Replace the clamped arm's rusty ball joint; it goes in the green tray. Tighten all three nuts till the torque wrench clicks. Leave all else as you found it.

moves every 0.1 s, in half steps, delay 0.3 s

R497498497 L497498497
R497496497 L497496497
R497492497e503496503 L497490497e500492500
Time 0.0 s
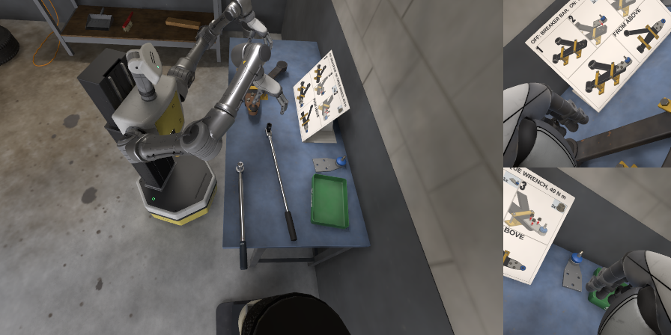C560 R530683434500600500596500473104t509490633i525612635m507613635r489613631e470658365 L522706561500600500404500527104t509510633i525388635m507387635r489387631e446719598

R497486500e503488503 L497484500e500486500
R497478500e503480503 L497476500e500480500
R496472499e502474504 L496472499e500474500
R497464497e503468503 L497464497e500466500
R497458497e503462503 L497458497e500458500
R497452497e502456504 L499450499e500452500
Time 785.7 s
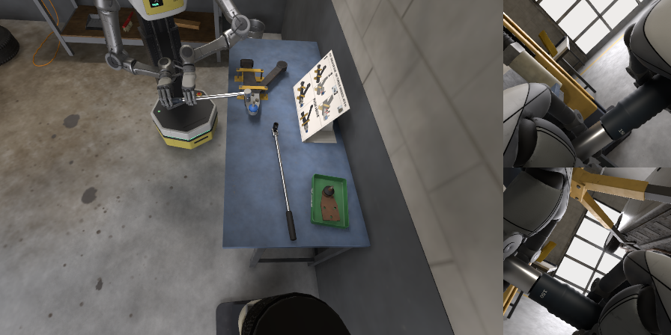C560 R408742483518570431495431428004t517541634i525562636m506561635r489562631e319739564 L435741488512596475497526597006t517461634i525439635m507438636r489438631e496691582

Rt503517494 Li500501500 B502489508
B502489509
Ri497488496 Li499502500 B502490508
B502490508
B502490508
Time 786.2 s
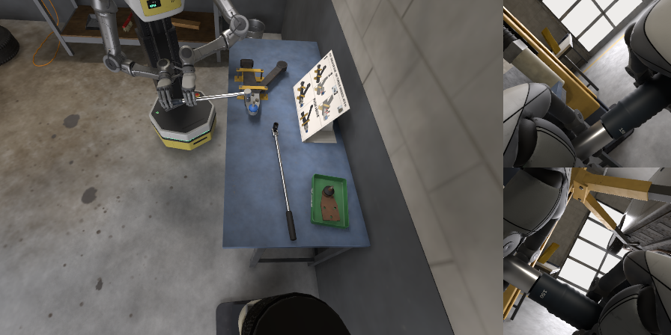C560 R409743480519570432496431428003t517541634i526560635m506561635r489562632e317739559 L435741486513596475495526597006t517461634i525438635m507438636r489438631e494691582

B502490508
Ri498488496 B502491507
B501492506
B501493505
Li499503499 B501495504
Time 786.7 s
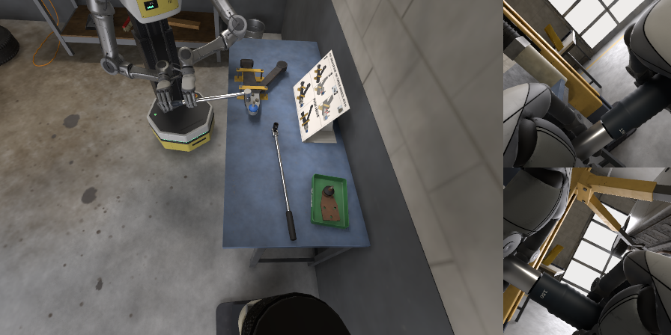C560 R409743477521570432499431428004t517541634i525561635m506561635r489561632e316739553 L435741484514596476492526596007t517461634i525438636m507438636r489438631e491691581

B501497503
Li500503498
Rt503516495 B500499501
Li500503499 B500498501
B501497502
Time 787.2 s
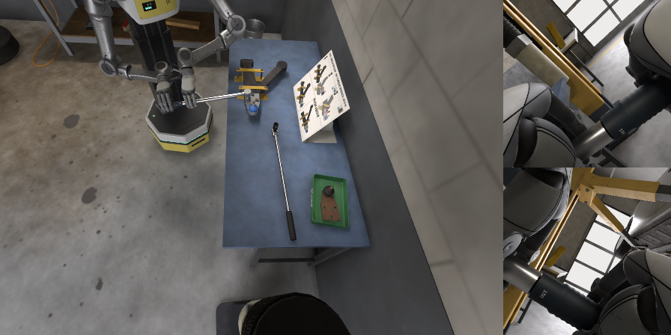C560 R410743475522570432500431428004t517541634i525561635m506561635r489561632e315739551 L436741482514596476490526596007t517461634i524438636m507438636r489438631e490691581

B501496504
B501494505
Ri498488496 B501493506
B502492506
B502491507
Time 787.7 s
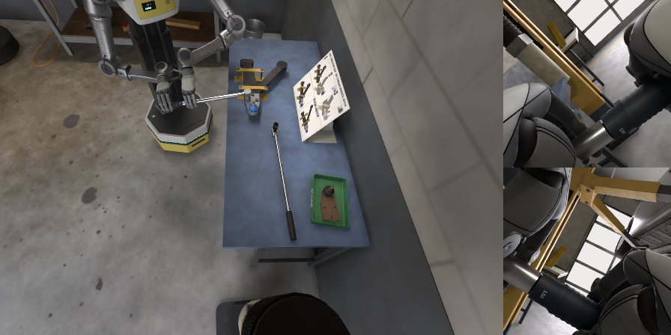C560 R410743474523570433500431428004t517541634i525561635m506561635r489561632e314739549 L436741482514596476490526596006t517461634i525438635m507438636r489438631e489691581

B502490508
B502489509
B502489508
B502489508
B502490508
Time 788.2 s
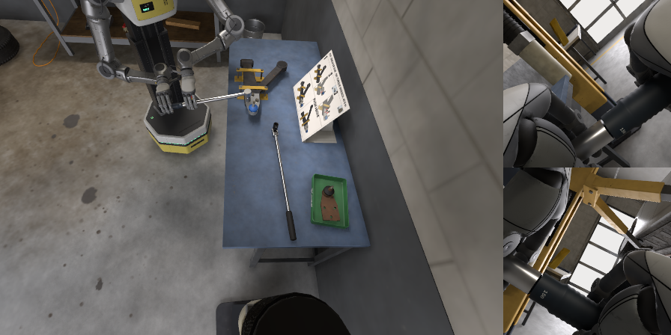C560 R410743472525570433502431428004t517540634i525561635m506561635r489561632e313739544 L436741480515596476487526596006t517461634i525438635m507438636r489438631e487691580

Li500502500 B502490508
B502491507
B501491507
B501493506
Ri499488496 Li499503499 B501494505
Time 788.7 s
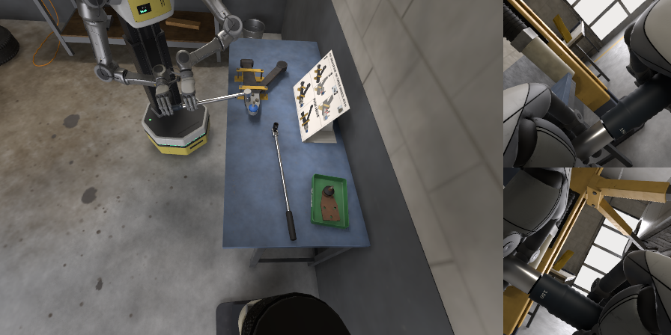C560 R411743469527570434504431428004t517540634i525561635m506561635r489561632e312739538 L437741478515596477484526595007t517461634i525438636m507438636r489438631e485691579

B501496503
B501497502
hold
B500498502
Ri497488496 B500496504
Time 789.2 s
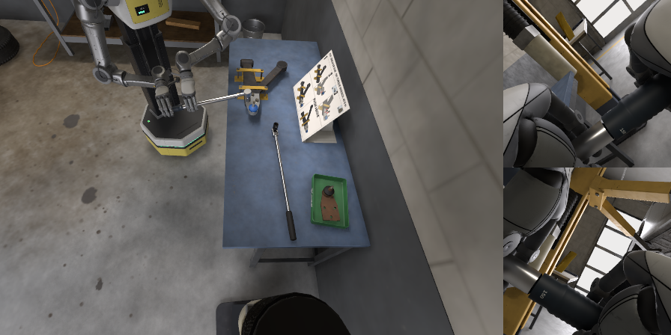C560 R411743467528570434505431428004t517540634i526561636m506561635r489561632e311739535 L437741477516596477483526595007t517461634i525438636m507438636r489438631e484691579

Rt503517494 B501493506
B502493505
B501495503
Li500503499
hold
